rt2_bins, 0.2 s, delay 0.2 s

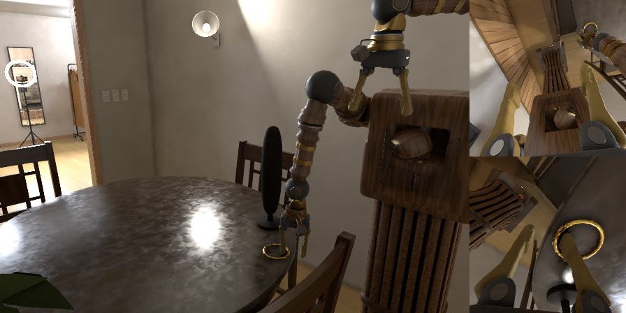R 398 -241 16, 0 0 -100, 52 -86 1, 45. L 429 -22 486, 0 1 -100, 0 -100 -1, 100. Camera 1153 239 575, -69 -67 -27, -70 72 0

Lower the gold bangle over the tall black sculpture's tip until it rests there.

0 125 133 128 128 128 128 142 128 128 128 128 128 128 0
